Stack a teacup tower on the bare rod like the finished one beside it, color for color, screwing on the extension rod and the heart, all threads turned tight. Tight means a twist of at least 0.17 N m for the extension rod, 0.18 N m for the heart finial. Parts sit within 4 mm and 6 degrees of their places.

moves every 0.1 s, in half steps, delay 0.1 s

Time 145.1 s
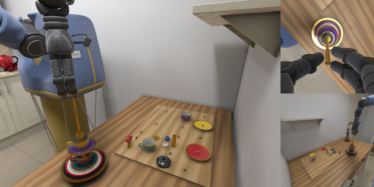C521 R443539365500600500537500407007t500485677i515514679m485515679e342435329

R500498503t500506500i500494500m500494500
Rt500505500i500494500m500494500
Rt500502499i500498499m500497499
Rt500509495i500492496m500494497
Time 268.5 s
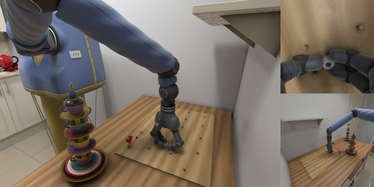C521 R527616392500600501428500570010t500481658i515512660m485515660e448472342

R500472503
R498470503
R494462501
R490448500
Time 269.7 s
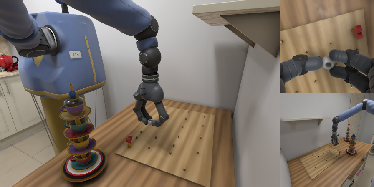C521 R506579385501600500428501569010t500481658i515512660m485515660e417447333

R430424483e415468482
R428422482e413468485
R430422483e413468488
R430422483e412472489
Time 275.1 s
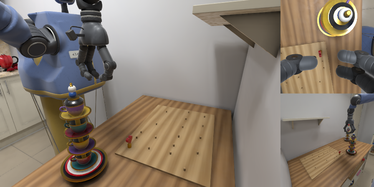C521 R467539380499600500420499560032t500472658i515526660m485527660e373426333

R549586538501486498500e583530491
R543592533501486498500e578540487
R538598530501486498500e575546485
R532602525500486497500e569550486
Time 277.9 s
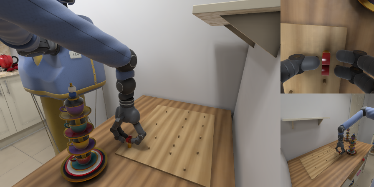C521 R485610393500600500410500544023t500477658i515522660m485522660e420469326

Rt500502500i500495500m500495500
Rt500502500i500495500m500495500
Rt500503500i500495500m500495500
Rt500504500i500495500m500495500
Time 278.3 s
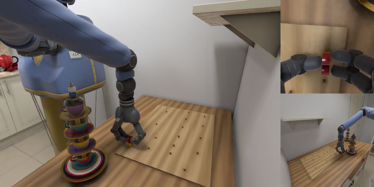C521 R485610393500600500410500544014t500480659i515516660m485516660e420469326

Rt500504500i500495500m500495500
Rt500504500i500495500m500495500
Rt500500499i500499499m500499499
Rt500503498i500498498m500497498
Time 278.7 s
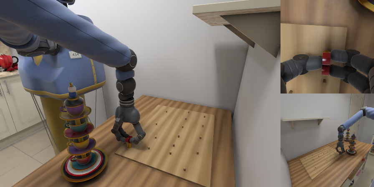C521 R485610393500600500410500544009t500482659i515513661m485513661e420469326

Rt500506496i500496497m500496497
Rt500507496i500495497m500495497
Rt500507496i500494497m500494497
Rt500507497
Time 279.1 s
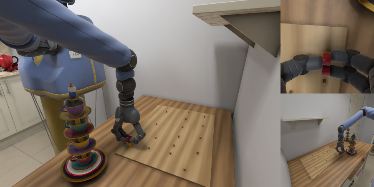C521 R485610393500600500410500544007t500483658i515513660m485512660e420469326

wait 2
R500488503
R500476503
R499472504
R498470503
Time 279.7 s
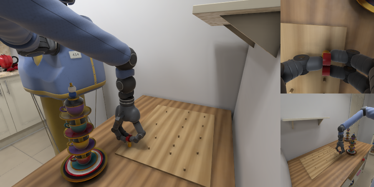C521 R486607393500600500410500544007t500483658i515513660m485513660e419467326

R499460502
R500446503500498500500e482470501
R499426502500492500500e474454505
R496414499500484500500e464446504
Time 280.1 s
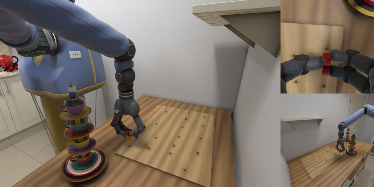C521 R485598393500600500410500543007t500483658i515513660m485513660e415460327

R490414497500474500500
R485424493499468502500
R483432489499464502500
R481436488502464501500
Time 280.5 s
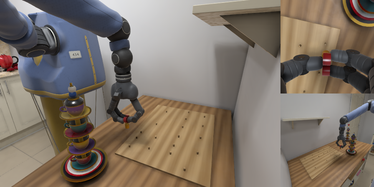C521 R483581391500600500403500524007t500483658i515513660m485513660e406450327

R481440488502464501500e453468499
R480444487499464502500
R481446488499462502500
R480448490500462500500
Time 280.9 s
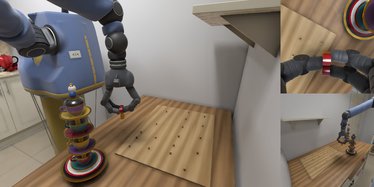C521 R478567387500600501400500492007t500483658i515513660m485513660e396443327

R479448488500464500500
R477450487499464502500e456480501
R479452488499464502500e458478502
R480452487500464500500e455482503
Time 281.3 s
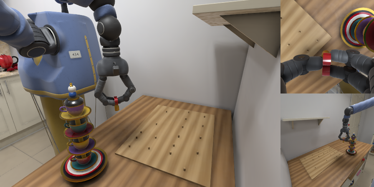C521 R474558384500600500405500468007t500483658i515513660m485513660e386438328

R479452488500464500500
R477452487499464502500
R477452487499464502500
R477454487500464500500
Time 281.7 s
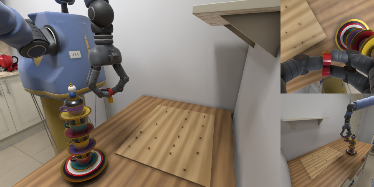C521 R470548381500600501417500444007t500483658i515513660m485513660e377434328

R475454486500464500500
R474454485499464502500e454486504
R474454485499464502500e453472514
R474452485500464500500e448464521
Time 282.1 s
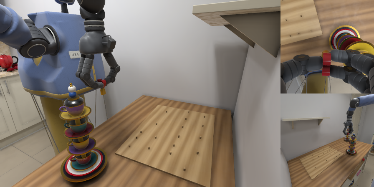C521 R464538377500600501436501423007t500483658i515513660m485513660e367431330

R470452484500464500500e445474515
R466454481499464502500e447490507
R463454479499464502500e448500502
R463454476499464502500e444504500
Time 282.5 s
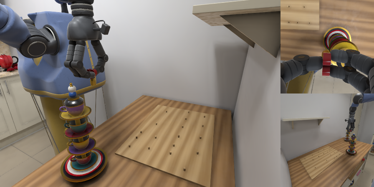C521 R458529373500600501459501409007t500483658i515513660m485513660e355427333

R456456476499464502500e442504503
R454458477499466502500
R462464480499474502500
R471476485499482502500
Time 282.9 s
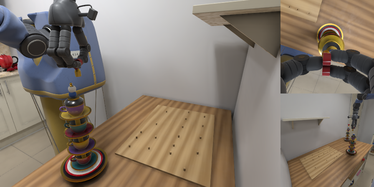C521 R448520367501600501484501401007t500483658i515513660m485513660e343428334

R483488492
hold
hold
hold
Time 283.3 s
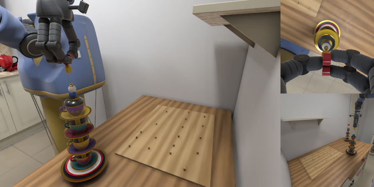C521 R445518365500600501490501401007t500483658i515513660m485513660e341428334

R498508506497500500500
R498520506
R499524504496500502500
R499522504495500503500
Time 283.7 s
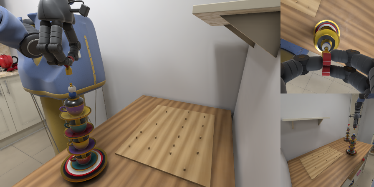C521 R445521365500600499490499401007t500483658i515513660m485513660e343429333

R499518504e507502498
R499514504
R499512504
R498512503
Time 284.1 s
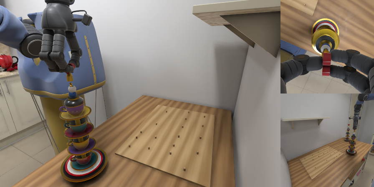C521 R445525365498600497490497401007t500483658i515513660m485513660e345429333

R499510502
R499508504
hold
R499500504
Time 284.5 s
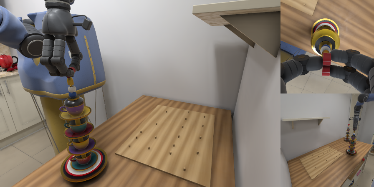C521 R445528365498600497490497401007t500483658i515513660m485513660e345430332

hold
hold
R499498504499524502500
R499498504499550502500e502504497
R499498504500574500500e497506498
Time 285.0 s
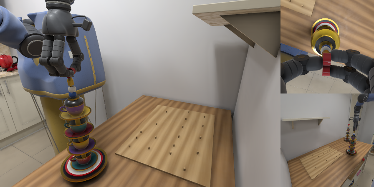C521 R445528365497600497472497404007t500483658i515513660m485513660e346430332

R496498505500590500500t500506498m500493497
R496498505500598500500e496512492
R498498506500598500500
R498498506500598500500e492514494
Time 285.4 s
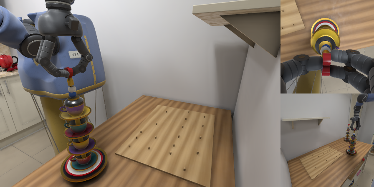C521 R445528365496600500417497445007t500483658i515513660m485513660e346431331

R498498506500596500500
R497498508500594500500e492514494
R499498507500594500500e491514493
R499498507500594500500
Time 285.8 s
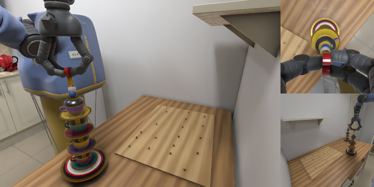C521 R445528366497600503401497513007t500483658i515512660m485512660e344433330

R499498507500594500500e489520491
R499498507502594501500
R499498507502594501500e489516494
R499498507500594500500
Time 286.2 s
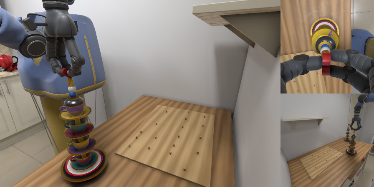C521 R445528366499600505433496574007t500483658i515512660m485512660e343436329

R501498508500592500500e489514494
R501498508500592500500
R501498506500594500500e491514495
R501498506500594500500
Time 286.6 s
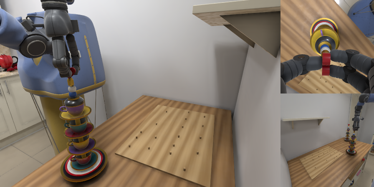C521 R445528366502600504497496600007t500483659i515512660m485512660e341437328

R501498506500594500500e492512497
R502498504500594500500
R502498504500594500500e497508498
R502498504500594500500
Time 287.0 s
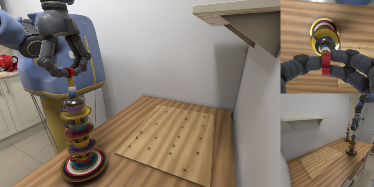C521 R446528366504600502562496578007t500483658i515512660m485512660e341438328

R502498504500594500500e500506497
R502498504500594500500
R502498504500594500500e501502498
R500498503500594500500
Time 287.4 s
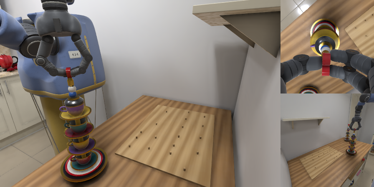C521 R446528366504600499598496519007t500483658i515512660m485512660e342438328

R500498503500594500500e503500500
R500498503500592500500
R499498504500582500500e499480512
R499498504500568500500e495470519
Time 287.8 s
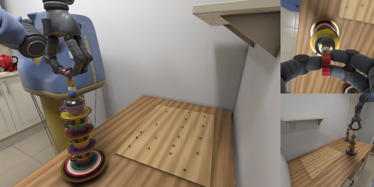C521 R446528365502600498588497454007t500483658i515512660m485512660e343435329

R501496506500544500500
R500498503500518500500t500506497i500496498m500494496
R500498503t500503498i500498499m500497498
Rt500499500i500501500m500501500
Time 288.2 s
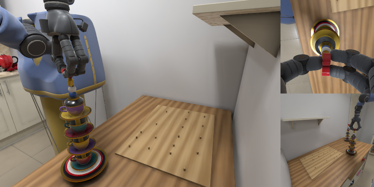C521 R446528365502600497577497437007t500483658i515512660m485512660e343432331

Rt500498500i500502500m500502500
Rt500497500i500503500m500503500
Rt500496500i500504500m500504500
Rt500492500i500509500m500509500
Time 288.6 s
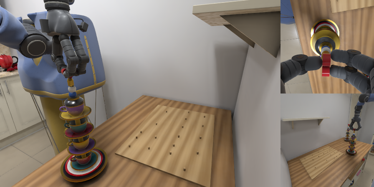C521 R446528365502600497578497437014t500479659i515516660m485516660e343432331

Rt500495500
Rt500498500
hold
hold
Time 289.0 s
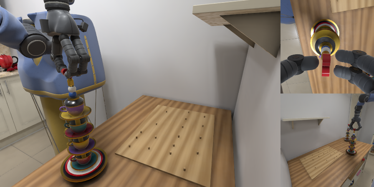C521 R446528365502600497578497437026t500475659i515523660m485523660e343432331

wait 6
R496508505
R494522508502500501500
R494530508504500501500
R494528508504500501500t500503500i500498500m500498500
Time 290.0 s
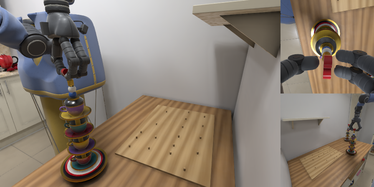C521 R445531366501600498578498437026t500475659i515523660m485523660e343435329

R493518505503482502500t500506500i500495500m500495500e493516492
R496506505502458501500t500502500i500499500m500499500e494506498
R499498502500434500500i500499500m500499500
R499496502498418499500t500499499i500499499m500499499e491506498
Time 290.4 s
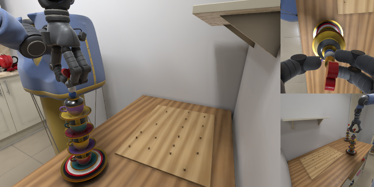C521 R444535366500600501589500455020t500479659i515521660m485521660e343436328

R498498499498408499500t500503498i500496498m500496498
R500496500500406500500t500499500i500499500m500499500e494506498
R500498500500406500500t500502500i500499500m500498500e496502499
R500498500500406500500t500499501i500501501m500501501
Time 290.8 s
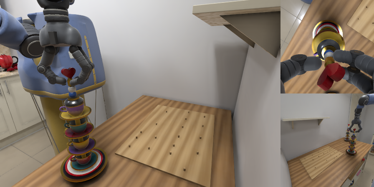C521 R444535366500600501598500521018t500479658i515519659m485519659e343436329

R502498501500406500500t500503499i500498499m500498499e496504499
R503496500500406500500t500500501i500500501m500500501
R502496501498406499500t500502499i500498499m500498499e497500500
R503496502498406499500t500500501i500500501m500500501
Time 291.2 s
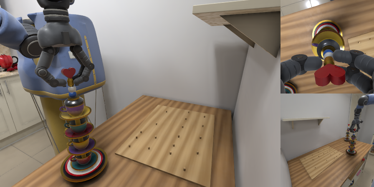C521 R445535365500600501560499580016t500480658i515518660m485518660e343435329

R503498502498406499500e497500500
R503498502500406500500
R502496504500406500500e499500502
R502496504500406500500
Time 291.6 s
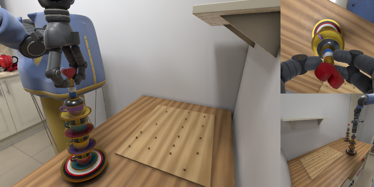C521 R445535365500600501494499600016t500480659i515518660m485518660e344434330

R502498504498406499500e498500499
R502498504498406499500
R502496507500404500500e499498502
R502496507500402500500
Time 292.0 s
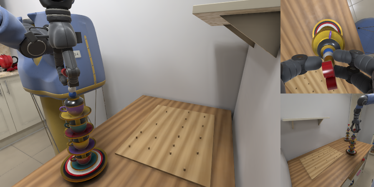C521 R446535365500600501430499572016t500480659i515518660m485518660e345432330

R502496507498402499500e497500500
R501498506498402499500
R499498507500402500500e496498502
R499498507500402500500
